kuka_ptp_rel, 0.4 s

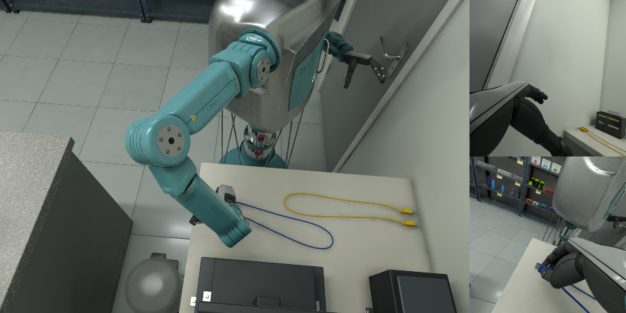R joints 18 104 -67 108 124 -69 -115, 98 -467 64, -34 -11 -93, -32 95 0, 4, tips 18 50 120, 21 69 127, 4 69 126. L joints -46 6 15 128 123 -37 -56, 279 192 132, 52 -80 -30, -80 -32 -51, 96, tips 15 12 123, 21 -106 124, 4 -106 125. Torso joints 434. Base. Camera 312 -715 936, -26 42 -87, 83 56 3

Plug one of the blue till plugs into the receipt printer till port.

R: PTP_REL {A1 1.59, A2 -0.47, A3 4.63, A4 4.73, A5 -4.78, A6 -0.51, A7 4.66}
R: GRIP(0.0)
R: SET_thumb({thumb_x -0.2, thumb_y 2.5, thumb_z -1.2})
R: SET_middle({middle_x -0.3, middle_y -2.6, middle_z -4.6})
